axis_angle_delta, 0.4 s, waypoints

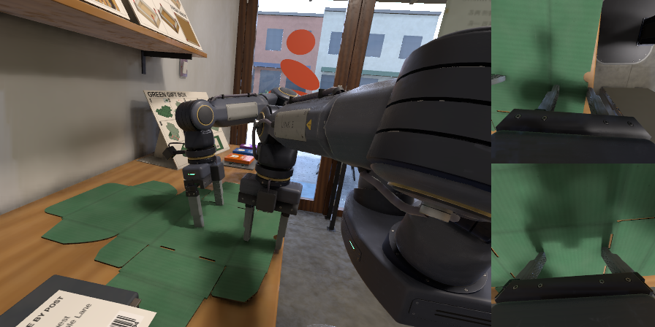R 517 88 836, -20 2 -98, -10 -99 0, 109. L 379 175 842, 3 1 -100, -99 10 -3, 53. Base. Camera 356 634 1125, 15 -95 -28, -98 -18 9

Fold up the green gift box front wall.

right position: -0.5 0.0 -1.4; rotation: -0.32 0.92 0.24 1.3; gripper: 11.0
left position: 1.1 -0.2 1.6; rotation: -0.24 -0.95 0.18 1.6; gripper: 5.0
base: 0.0 0.0 0.0
